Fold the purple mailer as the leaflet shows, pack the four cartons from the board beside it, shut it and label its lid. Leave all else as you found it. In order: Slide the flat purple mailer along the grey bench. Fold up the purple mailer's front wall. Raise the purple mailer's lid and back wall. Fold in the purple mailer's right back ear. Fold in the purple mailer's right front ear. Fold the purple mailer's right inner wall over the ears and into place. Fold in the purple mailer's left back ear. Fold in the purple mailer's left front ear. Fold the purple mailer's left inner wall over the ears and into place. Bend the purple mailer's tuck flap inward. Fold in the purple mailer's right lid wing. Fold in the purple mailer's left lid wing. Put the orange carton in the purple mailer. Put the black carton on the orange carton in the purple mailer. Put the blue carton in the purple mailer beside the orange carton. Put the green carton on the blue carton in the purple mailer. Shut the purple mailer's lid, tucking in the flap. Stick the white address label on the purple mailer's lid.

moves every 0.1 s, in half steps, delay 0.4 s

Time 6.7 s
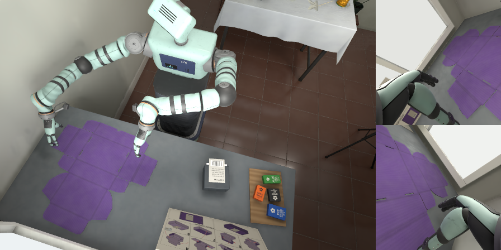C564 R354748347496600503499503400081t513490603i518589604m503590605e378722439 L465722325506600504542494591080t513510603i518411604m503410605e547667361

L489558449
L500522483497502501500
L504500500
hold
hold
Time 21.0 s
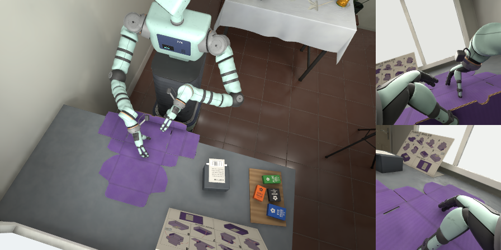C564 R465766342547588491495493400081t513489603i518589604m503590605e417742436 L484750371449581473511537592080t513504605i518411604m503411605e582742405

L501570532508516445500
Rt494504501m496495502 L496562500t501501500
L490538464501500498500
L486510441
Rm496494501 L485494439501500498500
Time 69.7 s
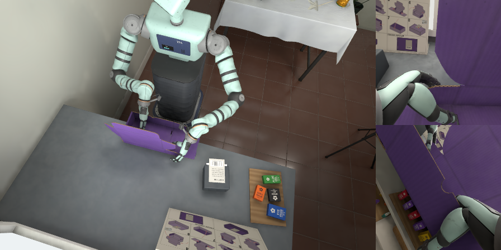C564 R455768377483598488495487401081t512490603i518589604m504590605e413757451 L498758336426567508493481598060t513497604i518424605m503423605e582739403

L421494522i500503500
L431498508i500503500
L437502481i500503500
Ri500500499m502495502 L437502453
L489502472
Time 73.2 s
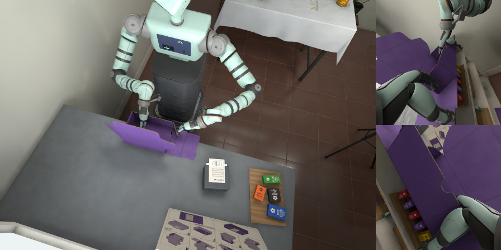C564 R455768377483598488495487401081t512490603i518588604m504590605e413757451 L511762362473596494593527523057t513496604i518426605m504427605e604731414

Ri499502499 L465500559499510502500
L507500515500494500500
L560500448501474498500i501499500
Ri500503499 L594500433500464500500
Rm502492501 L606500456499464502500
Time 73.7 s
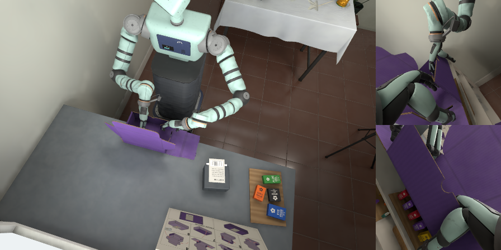C564 R455768377483598488495487401081t512490603i518588605m503590605e413757451 L493761368472596501596528497057t513496604i517427605m503426605e587735404

L613498489498466506500
L614496515496470511500
L580496519496480509500i499500500
Ri501500500m503491503 L533498510
hold
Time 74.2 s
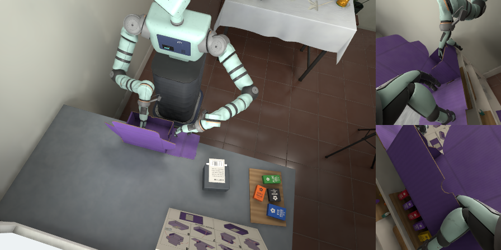C564 R455768377483598488495487401081t512490603i517590604m503590605e413757451 L513761359472596494593529521057t513496604i518426605m503426605e599732410

Ri501499500
hold
Ri500499500
hold
Ri500499501m502490503
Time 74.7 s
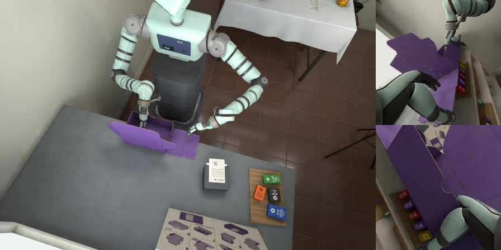C564 R455768377483598488495487401081t512490603i518590604m504590605e413757451 L527761362468594488588534532057t513496604i517425605m503426605e613729424

hold
hold
Ri500498501
L517502513498494506500
L563514543492484521500
L587534558484478537500e544568651
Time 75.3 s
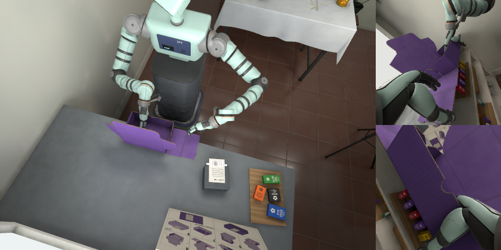C564 R455768377483598488495487401081t512490603i518590604m504590605e413757451 L527761362468594488588534532057t513496604i517425605m503426605e613729424

L570566541477482549500e478648661
L537586514477488549500
L502578490482498538500
L473552469487506523500
L456520445495510509500
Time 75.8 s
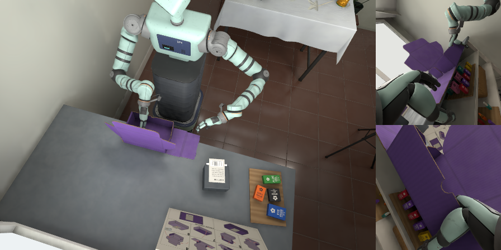C564 R455768377483598488495487401081t512490603i518589604m504590605e413757451 L537764369456587479579549537057t513496604i517425605m503426605e621735442

Rm502490502 L460494442500510500500
Rm502489502 L481478471500508500500
L496464499500508500500
Rm503488502 L497442503501508498500
L488426498500512496500
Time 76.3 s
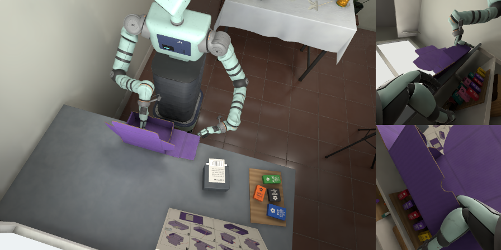C564 R455768377483598488495487401081t512490603i518589604m503591605e413757451 L535780362432567469560575528057t513496604i517425605m504426605e600764451

Ri500498501m503487502 L479418494498518493500e525452450
Rm503486502 L467416490496522492500e518448436
L456418481492524486500m499498500
Ri500497501m503485502 L443422475485526482500
L432428470482528478500m500498500
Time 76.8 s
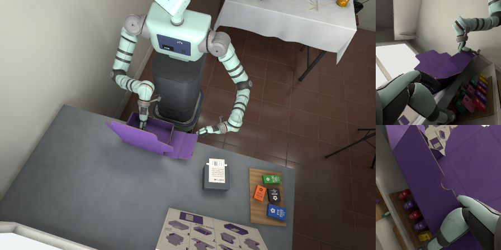C564 R455768377483598489495488401081t512490603i518590604m503592605e413757451 L533766360431568475565573521057t513496604i517425605m504427605e603758442

L421436471479526477500
Rm503485502 L414442479473524475500
Rm503484502 L412456489470522476500
Ri500497501 L418474497470520478500
L423488505472518479500
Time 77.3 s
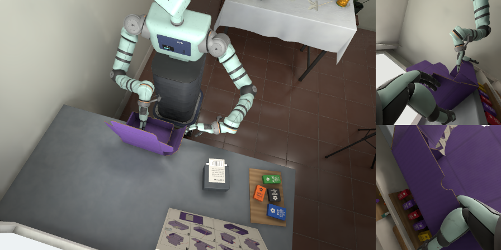C564 R455768377483598489495488401081t512490603i518590604m503591605e413757451 L518746354437576483578563496057t513496604i517425605m503426605e602743421

L430494510472508479500i501499500m500501500
L436504512471496481500
L443530511471488481500
Rm503488503 L455550507471486485500i500496500
L474556501478490492500
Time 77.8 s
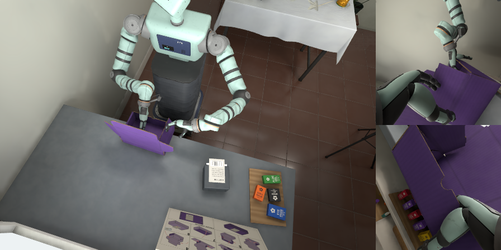C564 R455768377483598488495487401081t512490603i518589604m503589605e413757451 L499739351450582474585542468057t513496604i517427605m503425605e587733403

Rm502489503 L488558498488496498500i500497500
L496556499501498498500
Rm502490503 L497548501508500496500
L497526501t500499500
Ri501499500m502491503 Li501501500
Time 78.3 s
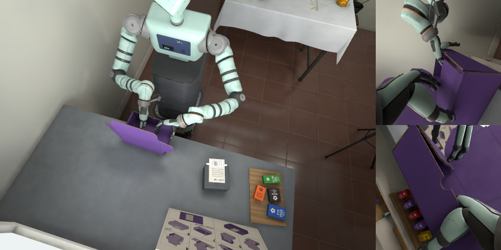C564 R455768377483598488495487401081t512490603i518588604m504588605e413757451 L486749352465579449592519467058t513496604i518425605m503426605e581736401

Lt500498500
Rm502491502 Li501502500
Rm502492502
Ri500501499m501492502 Li501502500
Ri500500499 Lt501497500i501502500
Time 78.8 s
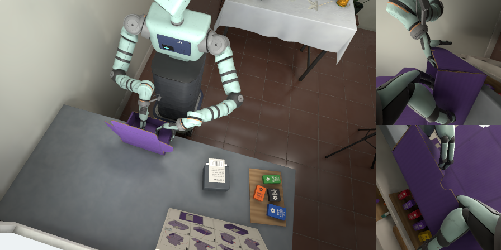C564 R455768377483598488495487401081t512490603i518587605m504588606e413757451 L486757353466581451593519468059t512497604i517424605m503426605e580740403

Ri500499500m501493502
Ri500501501 L498498499500500500500i501503500
Rm502494502 Lt501497501
hold
Ri499500500 Lt501496501
Rm502495502 L502500501501504498500t501499500m500505500
Ri499501500 L503502503499508497500t500501500i500501500
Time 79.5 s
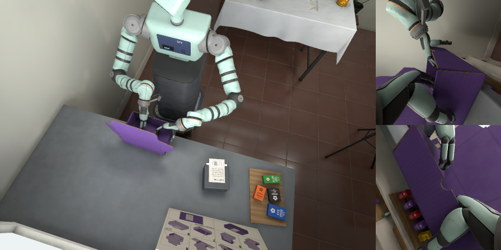C564 R456768377483598488495487401081t512490603i518587604m503588606e413757451 L486757353466581451593519468058t512496604i518425605m503426605e580740403

L504504501498508495500m500505500
L504504500m500505500
Rm501496501 L505504498500498494500m500505500
L505504498498496493500t500501500m500502500
Ri501500500 L503504497498496495500t501493500i500507500
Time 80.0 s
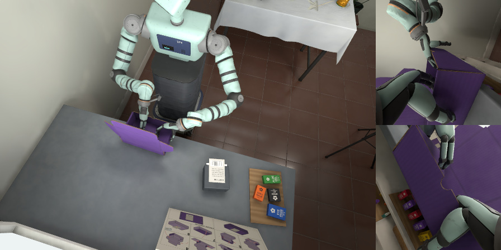C564 R455768377483598488495487401081t512490603i518589604m504588606e413757451 L486757353466581452592519466057t512496605i518425605m503428605e580740403

Rm501496502 L503504497498496495500m500502499
L506502496500496494500
Rm501497502 L506502496500496494500t500495500i500507501m500504500
L503502497498498495500t500496500i500508501m500505500
L503500497498498495500t500496500i500508500
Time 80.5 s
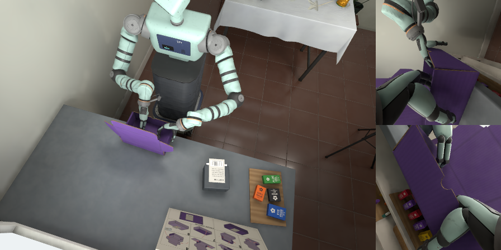C564 R455768377483598488495487401081t512490603i517589604m504589605e413757451 L488758353470582451593513466056t512497605i518425605m503432605e581739403

L506502496498496495500t500496500i500508500m500505500
Ri501501499 L506502496498496495500t500496499i500507499m500504499
Rm501498502 L505502498500496494500t500496499i500507499m500505499
L505502498500496494500t500496499i500507499m500505499
L505500498500496496500t500497500i500507500m500505500
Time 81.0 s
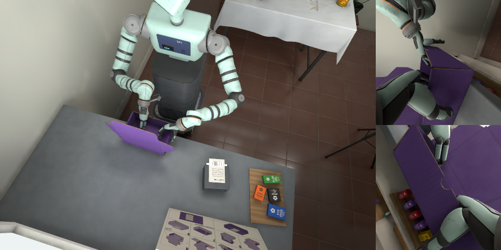C564 R455768377483598488495488401081t512490603i518589604m504589605e413757451 L489759352475582449594508468043t513488605i518430606m503435605e581738402

L503500497499496497500t500497500m500505500
L503500497499498497500t500496500i500507500m500506500
Ri500502499m500499502 Lt500495499i500507499m500506499
L501498498t500494499i499508499m500507499
Lt500493498i499508498m500507498
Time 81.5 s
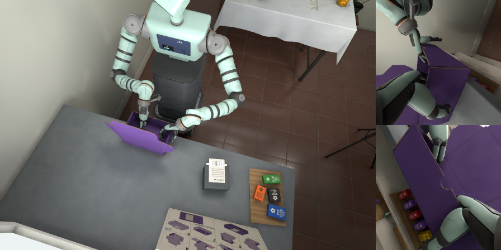C564 R455768377483598488495487401081t512490603i518588604m504589605e413757451 L490760351481583447596503472033t513483604i518436605m503439605e581737402

Lt500493499i499509498m500507498
Ri501503499 Lt500493499i500509498m500507498
Rm501500502 Lt501492498i500509498m501507498
Lt501491498i500510498m501508498
Lt501489497i500511498m501509498
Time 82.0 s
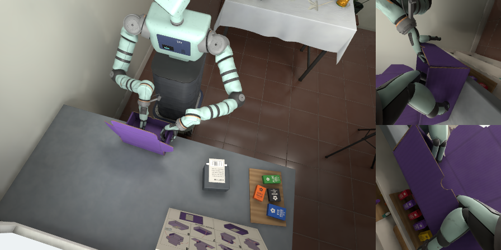C564 R455768378483598488495487401081t512490603i518588604m504589605e413757451 L491760351483583447596502472021t513477603i518442605m503444605e581736402

Ri500499500 Lt501488497i500511497
Lt501487496i499512497m500509497
Lt501486495i499512496
Lt501485495i499513496m500509496
Rm500500501 L503498497t501484495m500510496
L503492497t502483494i500514495
